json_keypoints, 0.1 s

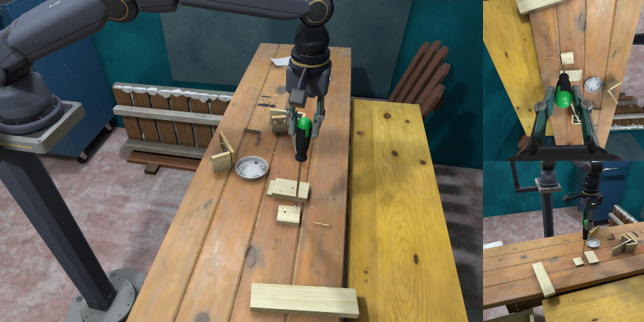R 700 47 256, 0 0 -100, -100 4 0, 30. Camera 732 -516 668, -21 72 -66, 97 24 -5
{"arm": {"points": [699.3, 47.5, 376.0, 724.8, 46.4, 256.1, 674.5, 48.4, 256.0]}}

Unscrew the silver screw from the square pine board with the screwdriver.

{"arm": {"points": [698.9, 47.6, 375.5, 709.1, 47.1, 255.6, 689.1, 47.9, 255.5]}}
